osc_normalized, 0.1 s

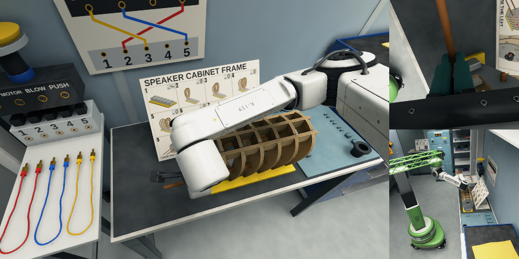R 674 -18 112, 31 -15 -94, 82 -45 34, 9. Base. Head -44 50. Camera 497 141 623, 46 -45 -77, -69 -72 0

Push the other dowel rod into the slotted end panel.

[-0.009, -0.015, 0.001, 0.000, 0.000, 0.000, 1.00, 0.000, 0.000, 0.000, 0.000, 0.000]
